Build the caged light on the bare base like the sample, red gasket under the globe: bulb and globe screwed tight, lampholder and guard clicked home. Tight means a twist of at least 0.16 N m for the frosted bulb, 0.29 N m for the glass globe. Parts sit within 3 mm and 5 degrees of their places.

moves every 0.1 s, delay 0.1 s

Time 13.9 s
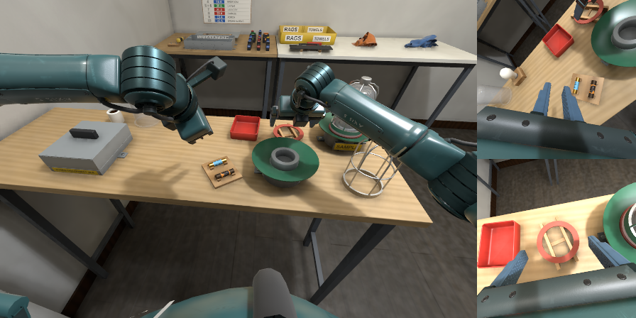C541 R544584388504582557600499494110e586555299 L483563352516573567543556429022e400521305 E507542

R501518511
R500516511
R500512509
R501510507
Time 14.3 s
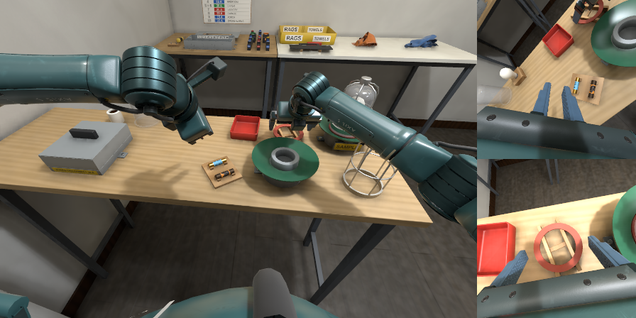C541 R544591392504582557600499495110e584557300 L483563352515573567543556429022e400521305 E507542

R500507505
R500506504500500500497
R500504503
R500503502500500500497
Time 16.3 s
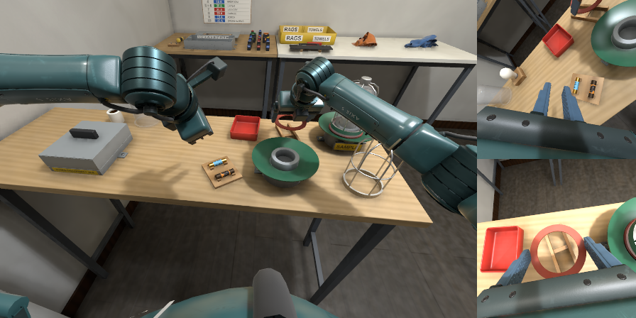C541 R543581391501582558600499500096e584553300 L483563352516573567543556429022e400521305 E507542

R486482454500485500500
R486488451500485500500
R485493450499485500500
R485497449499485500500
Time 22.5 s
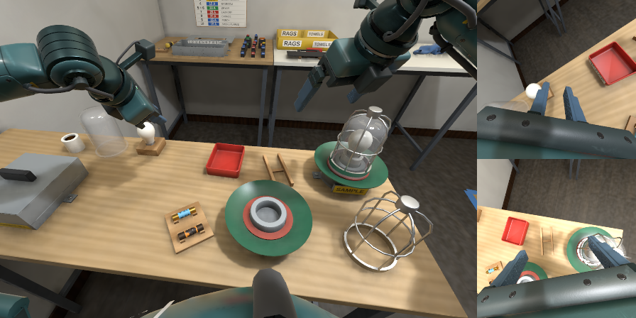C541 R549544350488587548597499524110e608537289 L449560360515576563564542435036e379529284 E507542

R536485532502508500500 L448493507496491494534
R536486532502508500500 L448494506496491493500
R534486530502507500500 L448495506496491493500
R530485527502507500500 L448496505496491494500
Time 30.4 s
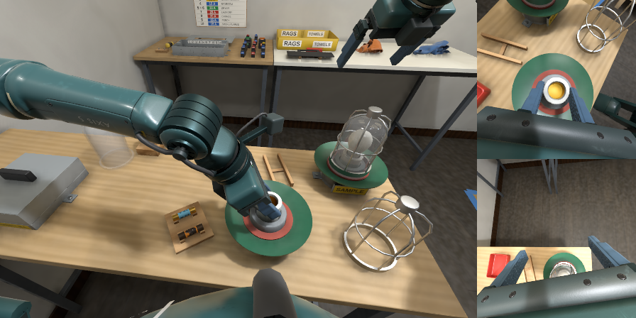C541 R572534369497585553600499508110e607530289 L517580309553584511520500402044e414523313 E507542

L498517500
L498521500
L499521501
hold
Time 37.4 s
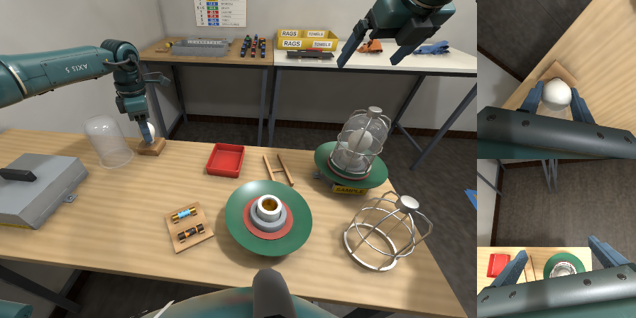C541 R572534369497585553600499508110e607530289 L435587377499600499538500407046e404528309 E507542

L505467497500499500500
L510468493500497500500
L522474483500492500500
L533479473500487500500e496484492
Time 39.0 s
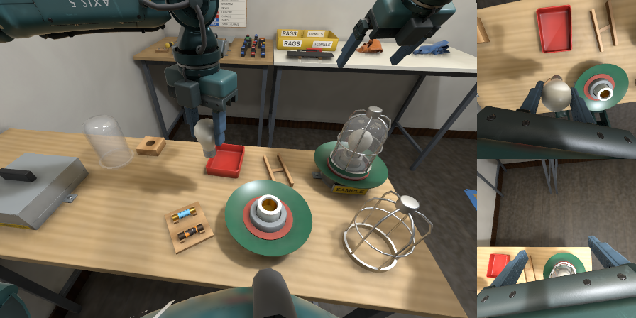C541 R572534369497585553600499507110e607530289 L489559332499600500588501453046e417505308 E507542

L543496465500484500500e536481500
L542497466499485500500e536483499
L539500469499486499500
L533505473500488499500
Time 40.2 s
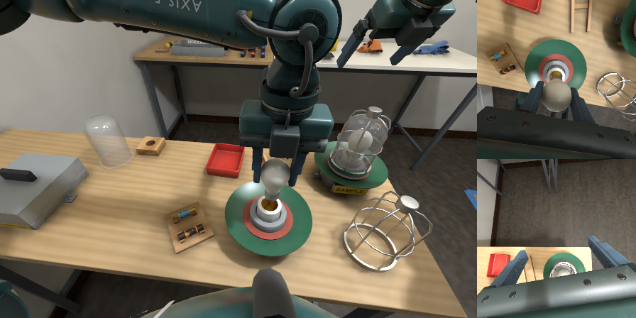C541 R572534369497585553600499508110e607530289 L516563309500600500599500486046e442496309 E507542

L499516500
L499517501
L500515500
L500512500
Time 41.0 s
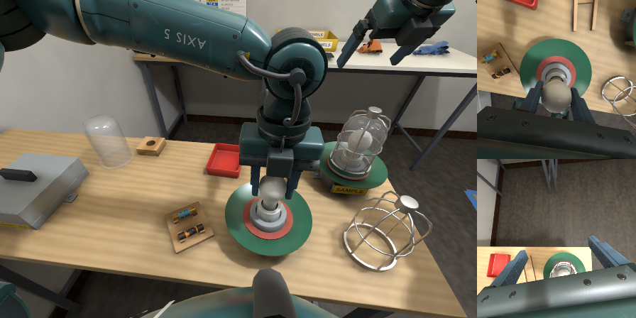C541 R572534369497585553600499508110e607530289 L516572309500600500599500486047e442500312 E507542

hold
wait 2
L499502501500500501510
L499502501500500501508
hold
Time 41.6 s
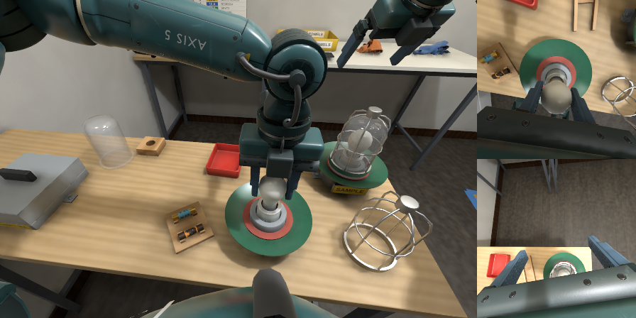C541 R572534369497585553600499508110e607530289 L516572309499600500599501486052e443500312 E507542

hold
L500499500500490500500
L500499500500470500500
L500498499500456500500
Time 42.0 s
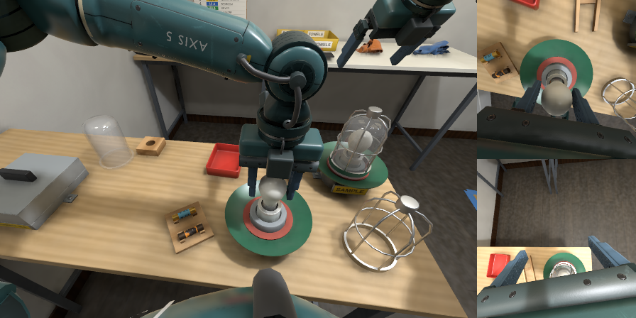C541 R572534369497585553600499508110e607530289 L516572309499600500600501492055e443500311 E507542

L500498499500452500500e504482489
L501499499501452500500
L501499499501452500500
L500499500500452500500
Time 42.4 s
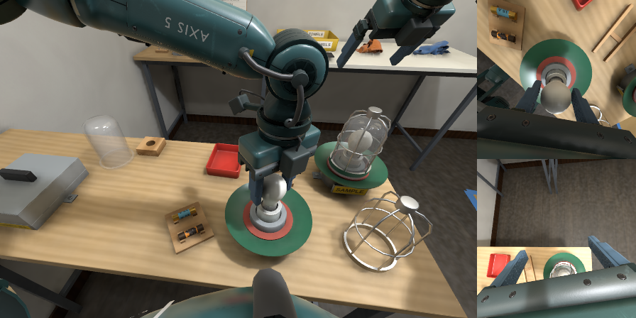C541 R572534369497585553600499508110e607530289 L516572309499600500583501556055e445493307 E507542

L500499500499452500500
L501499500500462500500
L500499499500481500500
hold
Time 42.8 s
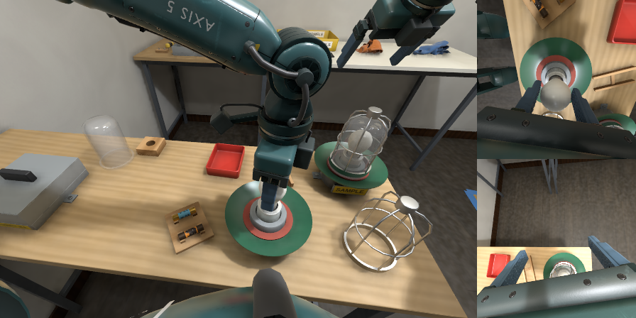C541 R572534369497585553600499508110e607530289 L516572309499600500531500595055e447487302 E507542

L500500500
hold
hold
L500500499
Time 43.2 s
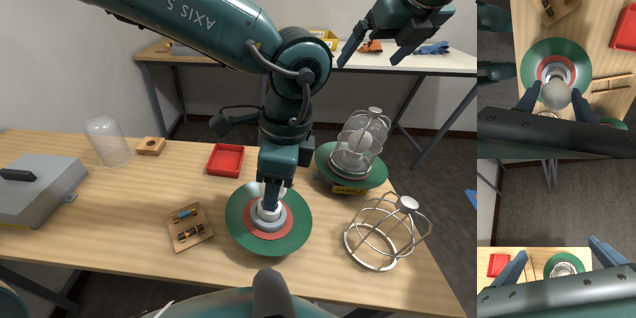C541 R572534369497585553600499508110e607530289 L516571309499600500527500596055e447487302 E507542

hold
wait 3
L500500499
hold
hold
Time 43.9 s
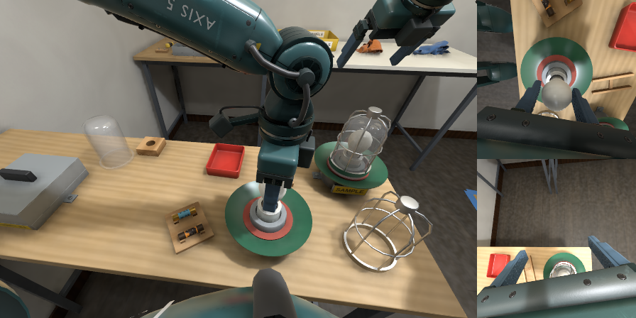C541 R572534369497585553600499508110e607530289 L516571309499600500527500596055e447487302 E507542

hold
L500500500500502500497
L500500500500505500500
L500500500500508500497
L500500500500514500500
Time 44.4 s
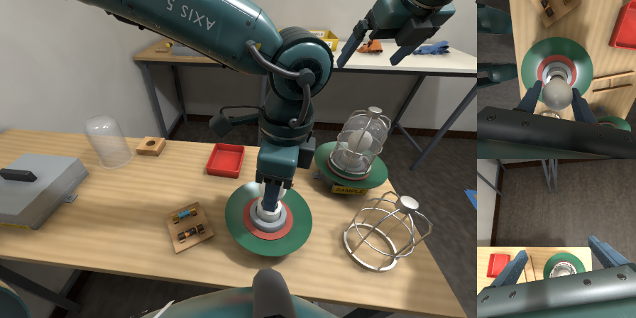C541 R572534369497585553600499508110e607530289 L516571308499600500530500595052e447487302 E507542

L500501500500531500497
L500502500500546500500
L500502500500553500500
L500502500500555500500
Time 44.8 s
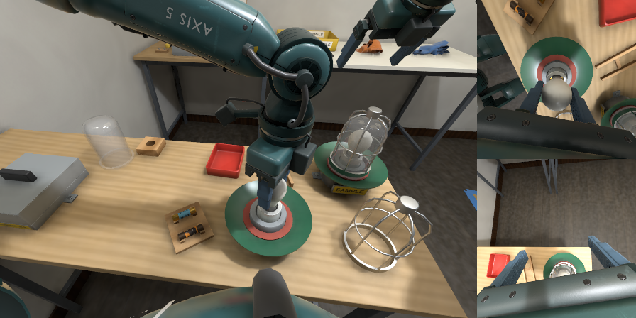C541 R572534369497585553600499508110e607530289 L516572308499600500567500574047e446491306 E507542

L500502500500555500500
L500502500500555500500
L500502500500555500500
L499502500499555500500e497515508
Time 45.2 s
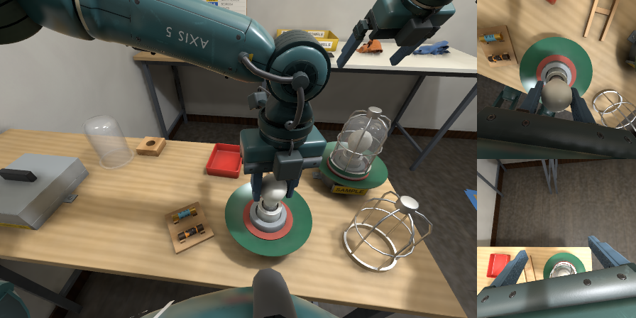C541 R572534369497585553600499508110e607530289 L516572308499600500600501502047e443499311 E507542

L499503500499555500500
L500503501500555499500
L500503500500555499500
L500503500500555500500
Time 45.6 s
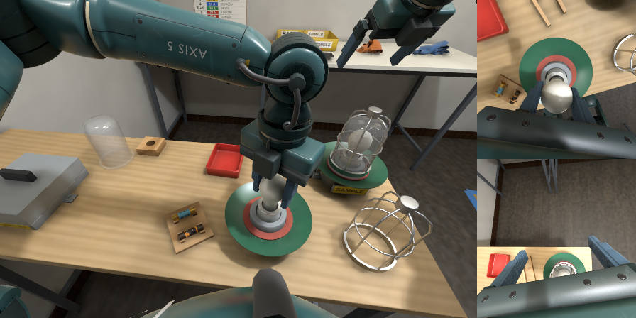C541 R572534369497585553600499508110e607530289 L516573308499600500570500428047e442506314 E507542

L500502500500555500500
L500502500499555500500e500511504
L500502500499555500500
L500501500500555500500
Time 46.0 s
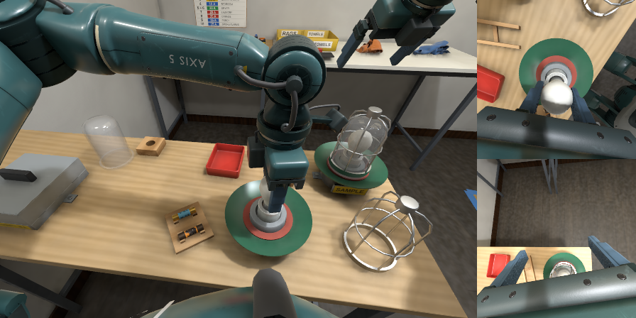C541 R572534369497585553600499508110e607530289 L516573308499600500496500400048e442512317 E507542

L500501500500555500500
L500501499500555500500
L500501499499555500500
L499501500499555500500
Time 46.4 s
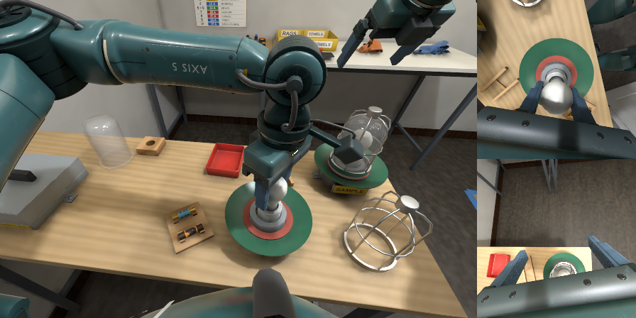C541 R572534369497585553600499508110e607530289 L516573308499600500424499435048e442517319 E507542

L500501500500555500500e500508502
L500501500500555500500
L500501500500556500500
L500501500499555500500
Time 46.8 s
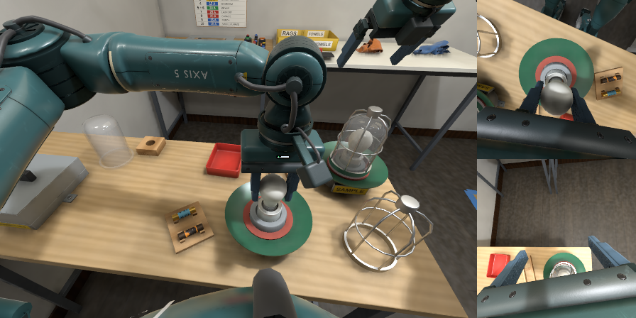C541 R572533369497585553600499508110e607530289 L516573308499600500401499511047e442521320 E507542

L500501500499555500500
L500501500500555500500e501505501
L500501500500555499500
L500501500500552500500
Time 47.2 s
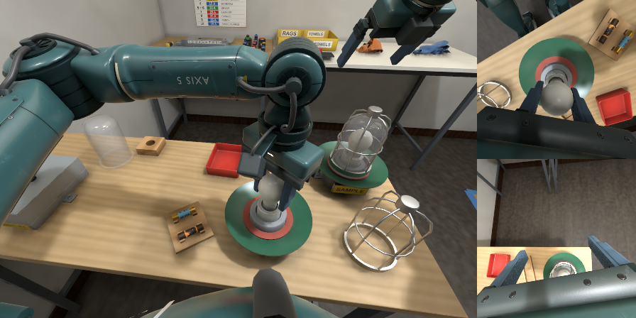C541 R572533369497585553600499508110e607530289 L516574308499600500440499580047e442525320 E507542

L499501500500533500500
L500500500500508500508
L500500500500480500500
L500500500500459500500
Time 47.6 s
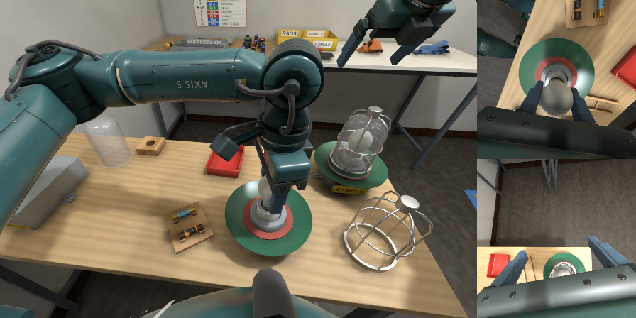C541 R572533369497585553600499508110e607530289 L516574308499600500484499599052e442527321 E507542

L500500500500449500500
L500500500500447500500e499489498
L500499500500447501500
L500498500500447501500
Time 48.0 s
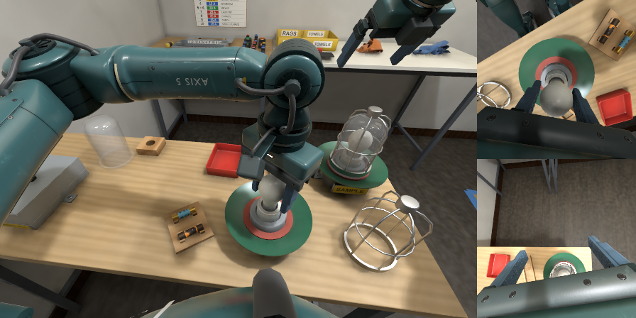C541 R572534369497585553600499508110e607530289 L516574308499600500425499566055e442524320 E507542

L500499500500448500500
L500499500501448500500
L500498500501447500500
L500498500500447500500e499488497
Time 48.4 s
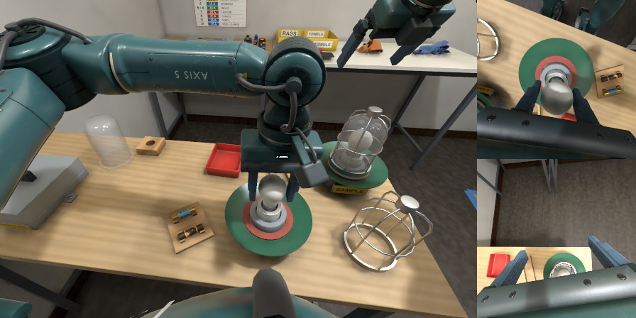C541 R572534369497585553600499508110e607530289 L516573308499600500400499494055e442520319 E507542

L500498500500447500500
L500499500500448500500
L501499500500448500500
L500498500501447500500
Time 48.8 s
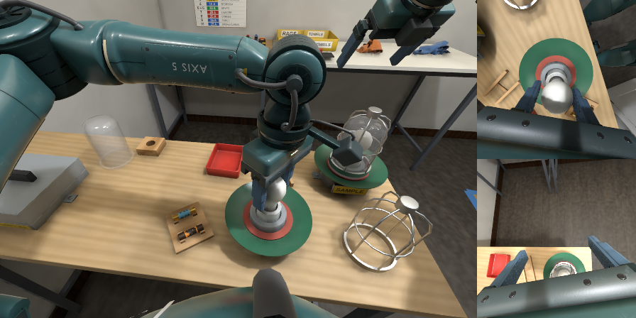C541 R572534369497585553600499508110e607530289 L516573308499600499433499426055e442516318 E507542

L500498500501447500500e499486495
L500499500500448500500
L500500500500448500500
L500500500500447500500e502485494
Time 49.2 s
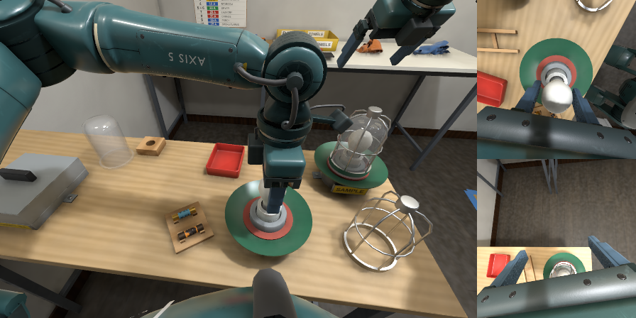C541 R572534369497585553600499507110e607530289 L516572309499600500505500400055e441511317 E507542

L500500500500447500500
R500500500 L501499500500448500500
L501500500500448500500
L500500500500447501500
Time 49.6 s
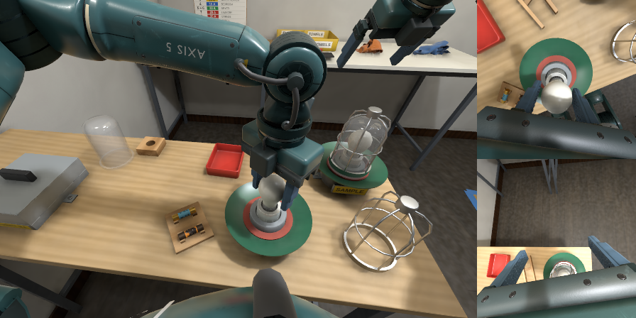C541 R572534369497585553600499508110e607530289 L516572309500600500574500433055e442505314 E507542

L500500499500447501500e504483491
L500499500500448500500
L500499500500448500500
L500500500500447500500
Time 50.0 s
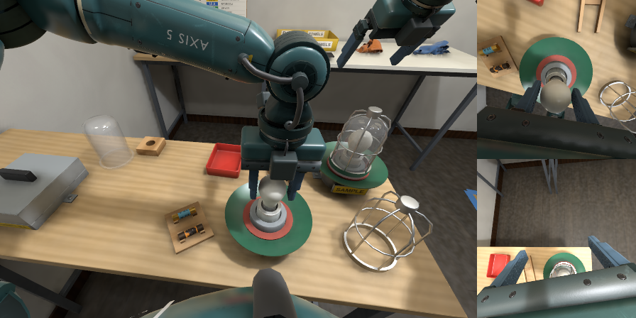C541 R572534369497585553600499508110e607530289 L516572309499600500600501504055e443498311 E507542

L501500500501447500500
L500500499500448500500
L500500499500448500500
L500500500500451500500e509482485
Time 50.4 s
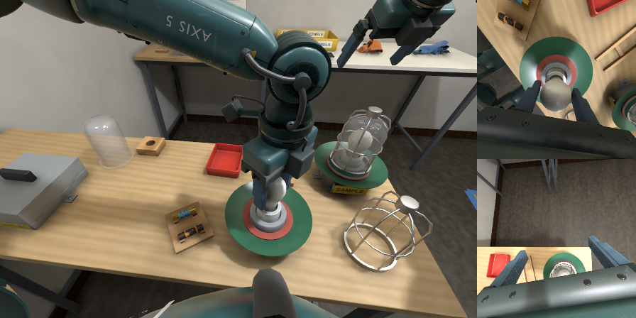C541 R572534369497585553600499508110e607530289 L516572308499600500568500574055e445492306 E507542

L500500500500469500500
hold
L500500500
hold
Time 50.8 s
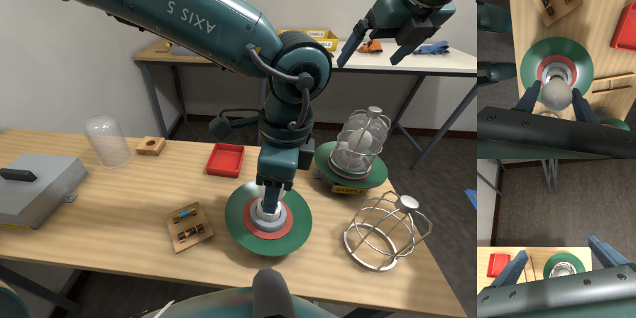C541 R572534369497585553600499508110e607530289 L516572308499600501527500596055e448487302 E507542

L500500500500500500497
L500500500500502500496
L500500500500505500500
L500500500500508500497
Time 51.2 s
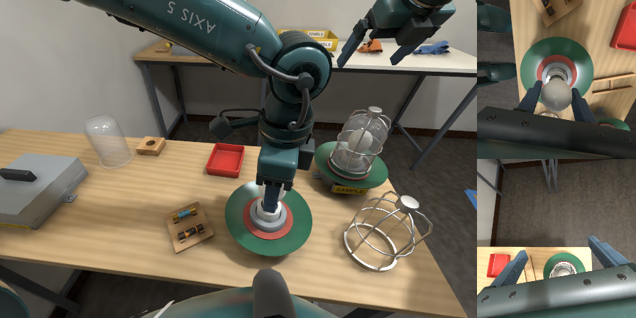C541 R572534369497585553600499508110e607530289 L516572308499600500528500596051e448487302 E507542

L500500500500515500500
L500500500500531500497
L500501501500546500500
L500502501500553500500
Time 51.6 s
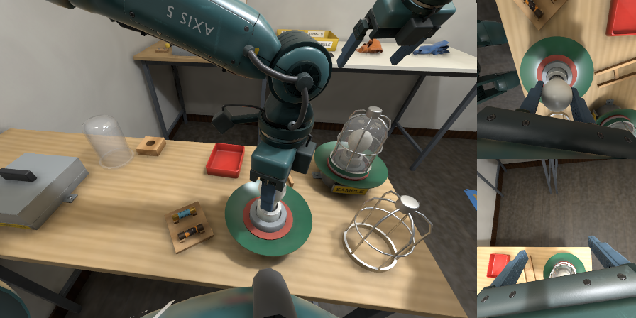C541 R572534369497585553600499508110e607530289 L516572308499600500560500580047e446491306 E507542

L500502501500555500500
L500503502500555500500
L500503502500555500500
L500504501500555500500
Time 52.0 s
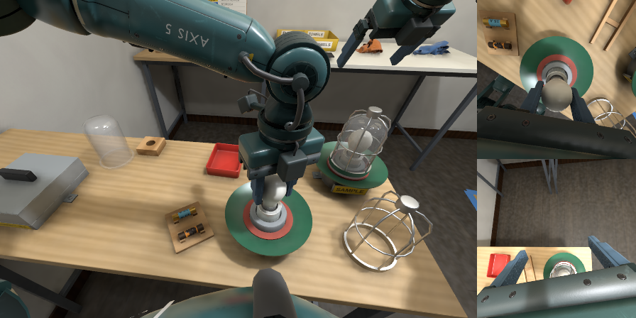C541 R572534369497585553600499508110e607530289 L516572308499600500598501522047e444497310 E507542

L500504500500555500500
L500504500499555500500
L500505500499555500500
L501505500499555500500e499514506
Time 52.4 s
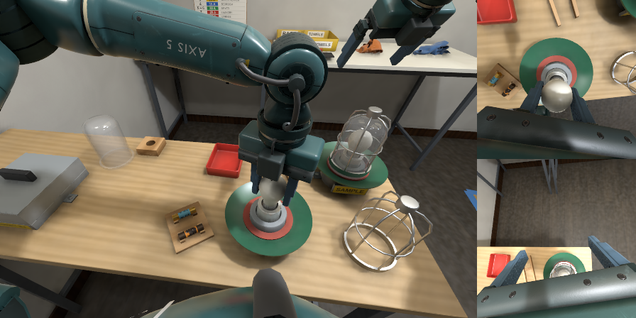C541 R572534369497585553600499508110e607530289 L516573309499600500583501444047e442505314 E507542

L501505499500555500500e501512505
L500505499500555500500e500514506
L500505499499555500500e499515506
L500505499499556500500e500514505
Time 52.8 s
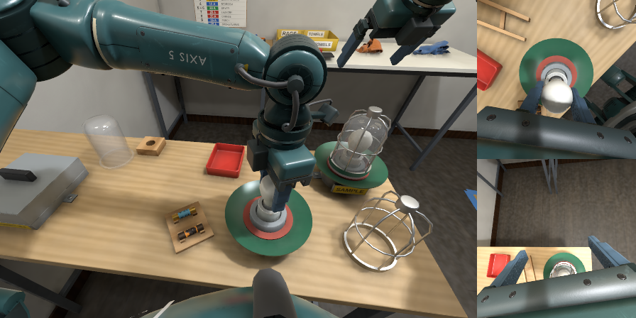C541 R572534369497585553600499508110e607530289 L516573309499600500516500401047e442510316 E507542

L500505499499556500500
L500505499499555500500
L500505499499555500500
L500504499500555501500
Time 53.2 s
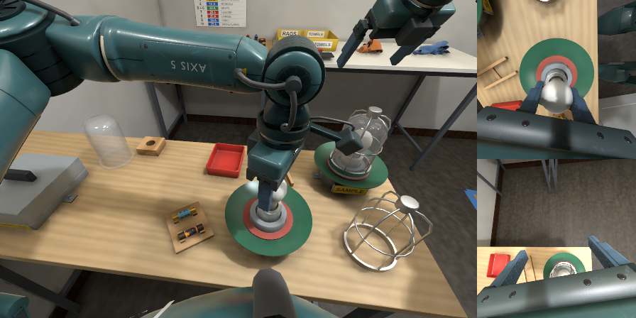C541 R572534369497585553600499508110e607530289 L516573309499600500439500421047e441516318 E507542

L499504499500555501500
L499504499499556500500
L499505498499556500500e501509502
L500504499499555500500
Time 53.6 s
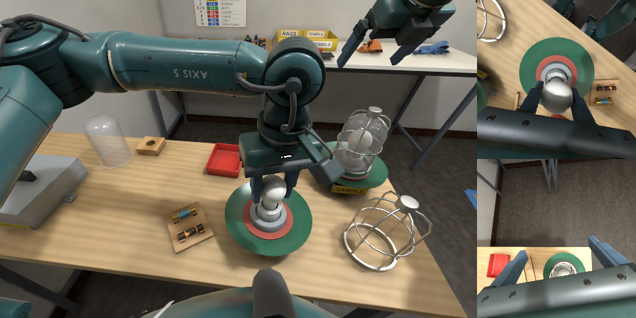C541 R572534369497585553600499508110e607530289 L516573309499600500400499491047e442521320 E507542

L499504499500555501500
L499504499500555501500
L499504500499555500500
L499504500499555500500
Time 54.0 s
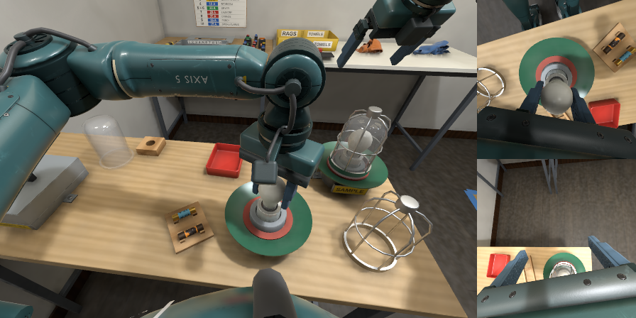C541 R572534369497585553600499508110e607530289 L516574309499600501425499566047e442524320 E507542

L499504500500552500496
L499504500500533501509
L499504500500509501510
L499503500500480501508e501494499
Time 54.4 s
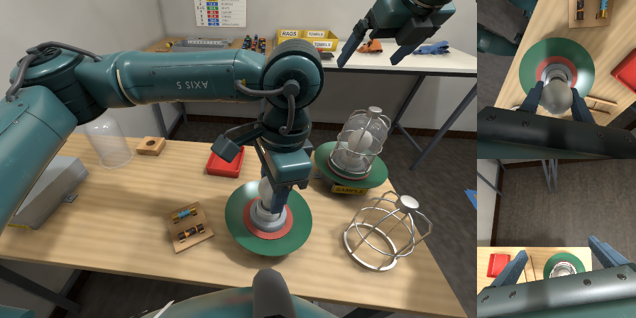C541 R572534369497585553600499508110e607530289 L516574308499600500484500599047e442528321 E507542

L500500500500459500500
L501499500501449500500
L500500500501447500500
L500500500500447500500
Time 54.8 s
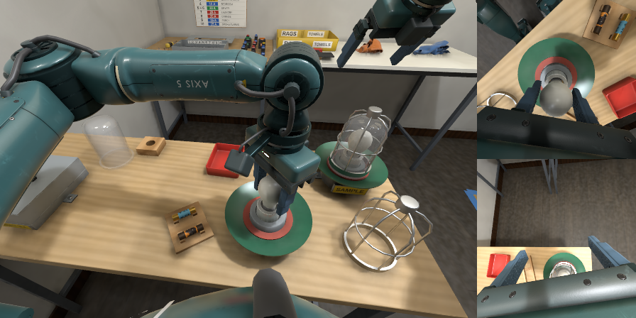C541 R572534369497585553600499508110e607530289 L516575309499600500439499579055e442525321 E507542

L500499500500448500500
L500498500500448500500e499490498
L500498499500447500500
L500499500500447500500
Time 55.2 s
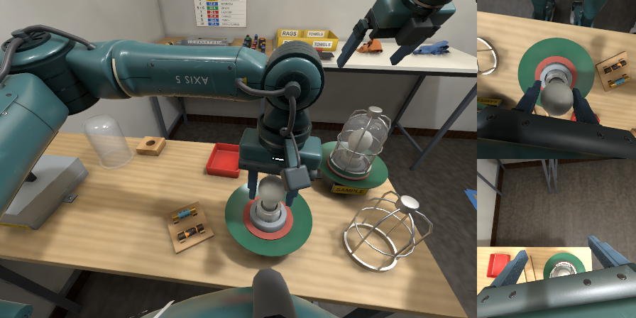C541 R572534369497585553600499508110e607530289 L516574308499600500401499514055e442522320 E507542

L500499500500448500500e500489497
L500498500500447501500
L500498500500447501500
L501499500501448500500
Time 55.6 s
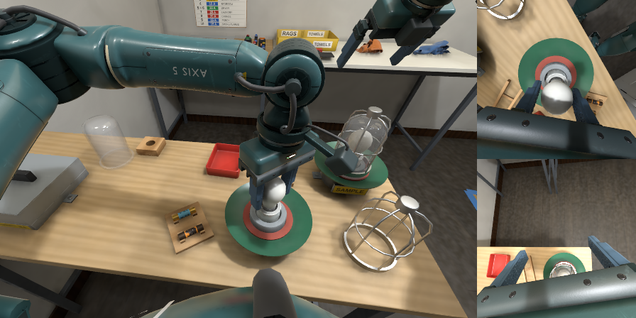C541 R572534369497585553600499508110e607530289 L516574308499600499420499440055e442517319 E507542

L500499500501448500500
L500499500500447500500e500486495
L500499500500447500500
L501499500501448500500
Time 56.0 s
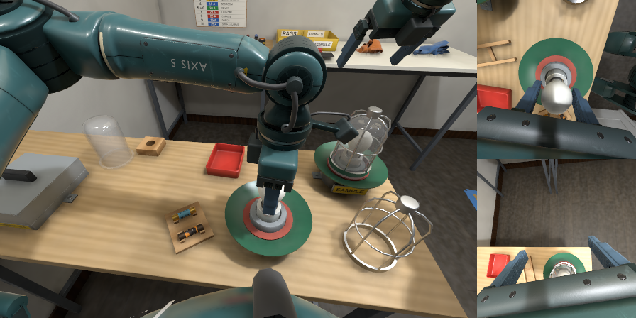C541 R572534369497585553600499508110e607530289 L516573308499600499486499401055e442513317 E507542

L500499500500448500500
L500500500500447500500
L500500500500447500500e502485493
L500500499500448500500
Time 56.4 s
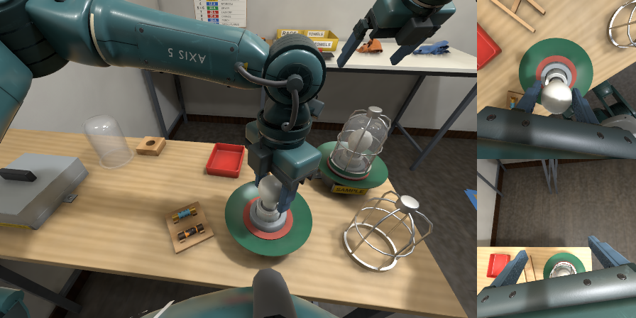C541 R572534369497585553600499508110e607530289 L516573309500600500560500420055e442507315 E507542

L500500500500448500500
L500500500500447501500
L501500500500447501500
L501499500500448500500
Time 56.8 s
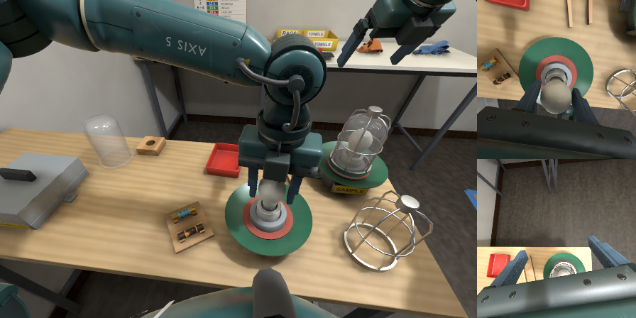C541 R572533369497585553600499508110e607530289 L516573308499600500599501485055e443501312 E507542

L500499500501448500500e505482489
L500500500500447500500
L500500500500447500500
L500500500500448500500
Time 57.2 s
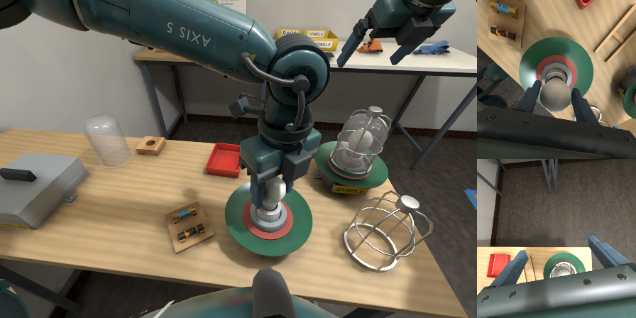C541 R572533369497585553600499508110e607530289 L516573308499600500581500559055e445494308 E507542

L500500500500451501500
L500500500500469500500
L500500500500489500500
hold
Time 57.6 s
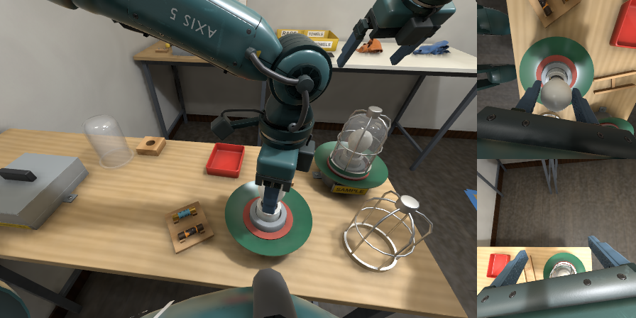C541 R572533369497585553600499508110e607530289 L516573309499600500528500596055e447488303 E507542

hold
hold
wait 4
L499500499
hold
